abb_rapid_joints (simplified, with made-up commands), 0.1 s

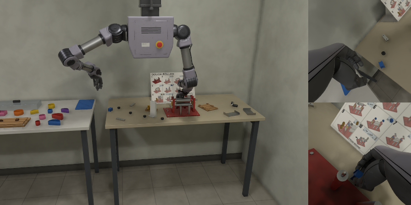R joints -9 12 85 32 -43 -23, 401 -305 34, -2 10 -99, 97 24 0, 19, tips 15 29 124, 22 63 125, 5 64 125, -12 62 122, -31 60 109. L joints -46 62 126 25 -32 26, 318 385 231, 1 0 -100, -94 34 -1, 31, tips 15 -24 124, 23 -70 125, 5 -70 125, -13 -70 121, -33 -71 109. Torso joints 682. Base. Camera -1705 187 822, 93 -12 -34, -13 -99 0
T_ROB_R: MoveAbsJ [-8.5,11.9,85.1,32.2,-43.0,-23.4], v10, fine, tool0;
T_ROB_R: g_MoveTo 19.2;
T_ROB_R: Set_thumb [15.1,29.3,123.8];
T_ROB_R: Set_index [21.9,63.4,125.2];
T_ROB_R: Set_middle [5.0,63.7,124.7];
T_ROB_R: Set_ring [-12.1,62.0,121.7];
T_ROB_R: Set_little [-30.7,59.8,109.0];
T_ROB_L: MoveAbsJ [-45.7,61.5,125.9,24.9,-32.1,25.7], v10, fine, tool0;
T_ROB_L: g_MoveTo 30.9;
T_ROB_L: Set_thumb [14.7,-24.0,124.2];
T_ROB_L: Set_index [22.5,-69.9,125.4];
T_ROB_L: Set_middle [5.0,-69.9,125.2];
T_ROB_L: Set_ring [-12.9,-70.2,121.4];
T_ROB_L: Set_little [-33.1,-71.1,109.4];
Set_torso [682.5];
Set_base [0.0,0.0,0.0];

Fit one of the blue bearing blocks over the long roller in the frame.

T_ROB_R: MoveAbsJ [-9.6,12.4,88.6,31.2,-45.0,-21.3], v150, fine, tool0;
T_ROB_R: g_MoveTo 4.2;
T_ROB_R: Set_thumb [16.2,38.0,121.4];
T_ROB_R: Set_index [21.0,56.8,123.4];
T_ROB_R: Set_middle [5.0,63.1,124.1];
T_ROB_R: Set_ring [-12.4,60.7,121.4];
T_ROB_R: Set_little [-31.0,60.2,109.0];
T_ROB_L: g_MoveTo 31.0;
T_ROB_L: Set_thumb [14.6,-24.1,124.2];
T_ROB_L: Set_index [22.2,-69.9,125.4];
T_ROB_L: Set_middle [5.0,-69.4,125.2];
T_ROB_L: Set_ring [-12.4,-70.3,121.4];
T_ROB_L: Set_little [-32.9,-71.3,109.4];
Set_base [0.0,-0.1,0.0];
